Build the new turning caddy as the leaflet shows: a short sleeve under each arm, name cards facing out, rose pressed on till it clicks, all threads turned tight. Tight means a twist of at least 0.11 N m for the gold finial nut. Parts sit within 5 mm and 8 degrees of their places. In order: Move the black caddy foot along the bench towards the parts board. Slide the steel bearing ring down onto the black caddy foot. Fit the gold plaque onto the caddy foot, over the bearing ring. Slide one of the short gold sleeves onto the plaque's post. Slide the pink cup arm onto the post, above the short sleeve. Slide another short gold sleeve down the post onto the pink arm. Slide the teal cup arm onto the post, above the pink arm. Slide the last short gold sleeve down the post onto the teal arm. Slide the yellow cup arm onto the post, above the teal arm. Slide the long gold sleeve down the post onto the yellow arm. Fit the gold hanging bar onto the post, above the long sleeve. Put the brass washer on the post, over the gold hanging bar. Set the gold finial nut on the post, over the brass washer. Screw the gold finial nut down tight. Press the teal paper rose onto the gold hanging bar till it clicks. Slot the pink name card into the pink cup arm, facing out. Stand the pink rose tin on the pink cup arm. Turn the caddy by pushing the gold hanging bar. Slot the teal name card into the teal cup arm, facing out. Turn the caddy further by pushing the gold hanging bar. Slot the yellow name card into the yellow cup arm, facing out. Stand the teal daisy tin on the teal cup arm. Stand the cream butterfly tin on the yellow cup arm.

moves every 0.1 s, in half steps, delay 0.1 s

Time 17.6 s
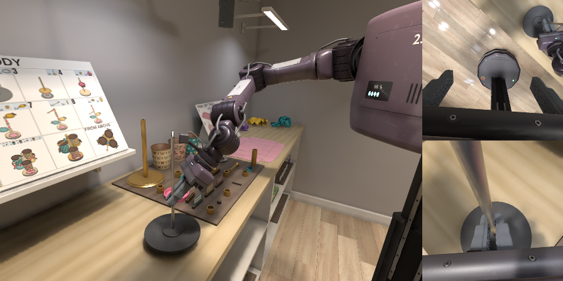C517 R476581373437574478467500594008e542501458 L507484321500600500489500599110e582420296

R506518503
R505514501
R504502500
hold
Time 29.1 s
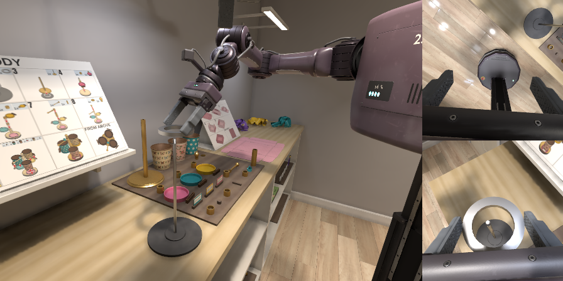C517 R479533377445574463444500583087e550489471 L507484321500600500489500599110e582420296

R502500487
hold
hold
hold
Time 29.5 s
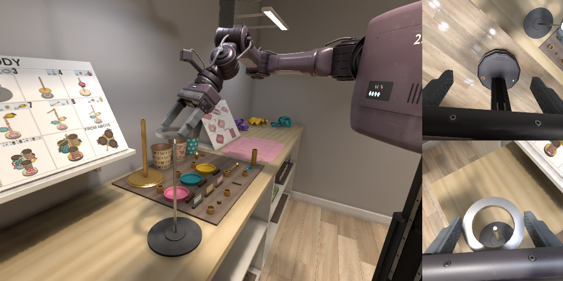C517 R479533375444574462444500583087e548489468 L507484321500600500489500599110e582420296

hold
R503506501501500502500
R504518502
R503540501
R502562499
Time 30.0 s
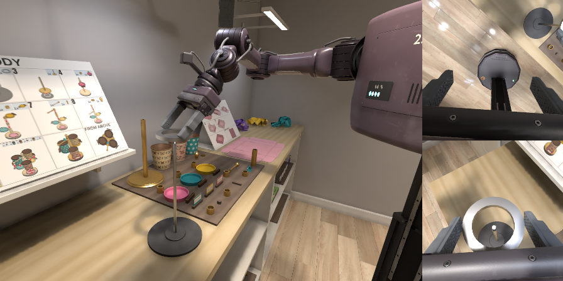C517 R478535375444574463444499583087e548490468 L507484321500600500489500599110e582420296

R503582501e505528497
R504592500e506532499
R504596500501500502500e505538497
R504598500e503538494
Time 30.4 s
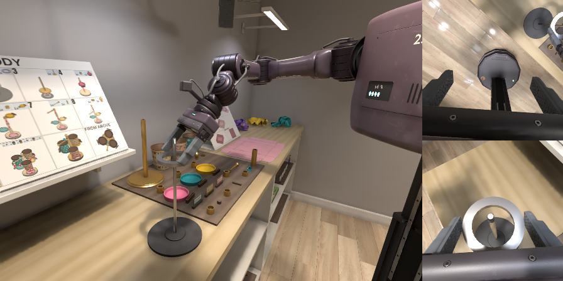C517 R478553375444574463444500583087e550496469 L507484321500600500489500599110e582420296

R503596498
R502596499
R503598498
R503596498
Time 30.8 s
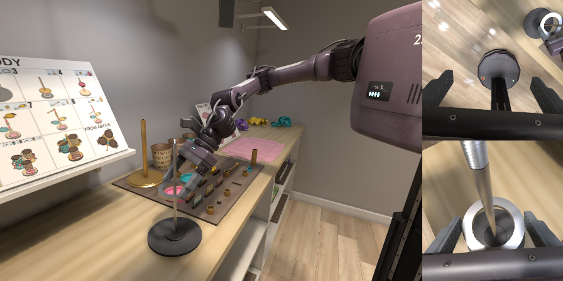C517 R478575375444574463444499583087e550505468 L507484321500600500489500599110e582420296

R503586498
R504574500
R503558498
R503544498
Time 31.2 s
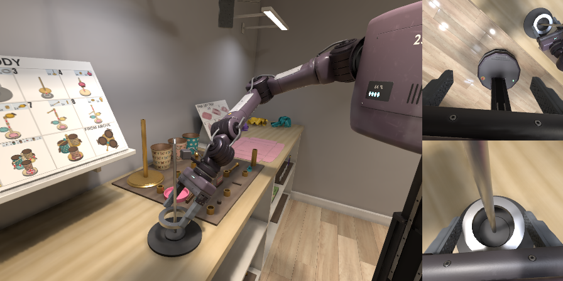C517 R478595375444574463444499583087e551513464 L507484321500600500489500599110e582420296

R502532499
R503528501
R503520498
R503514498
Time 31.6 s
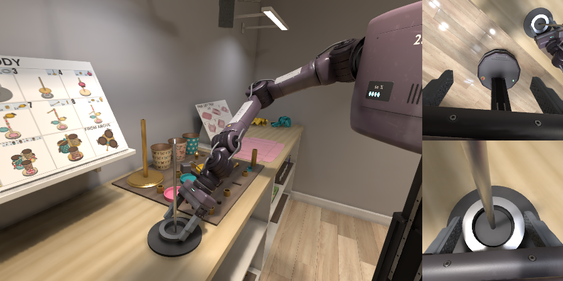C517 R478604375444574463444499583087e550517461 L507484321500600500489500599110e582420296

R502506499
hold
hold
R503500501500500500513
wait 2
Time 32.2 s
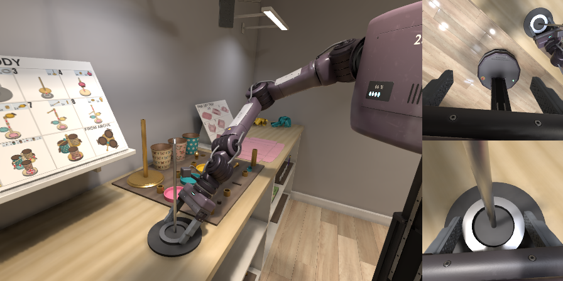C517 R479606375444574463444500583087e550518460 L507484321500600500489500599110e582420297

hold
hold
hold
hold
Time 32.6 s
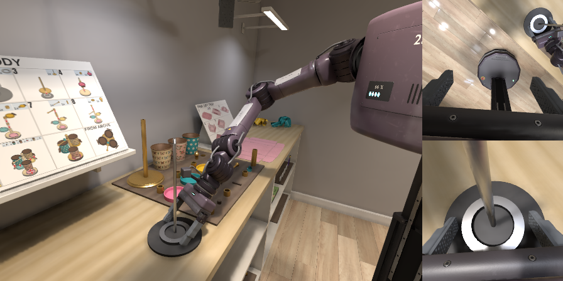C517 R479606375444574463444499583100e551518461 L507484321500600500489500599110e582420297

hold
R505494501
R513488506
R523480516
R534470531
R526470548500504500500e520472537
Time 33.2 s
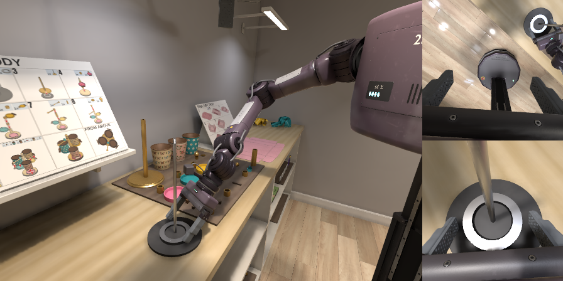C517 R481604377444574463444499583100e552516464 L507484321500600500489500599110e582420296

R499480561500510500500
R473488576500516500500
R457492588500518500500
R450494597500520500500
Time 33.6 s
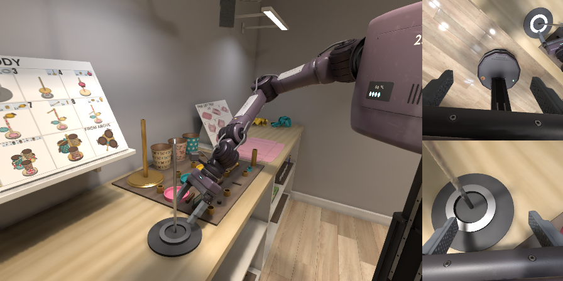C517 R483600388442574466449499586100e557511472 L507484321500600500489500599110e582420297

R449494599500520500500
R451494598500520500500
R451492598500520500500
R450492597500520500500
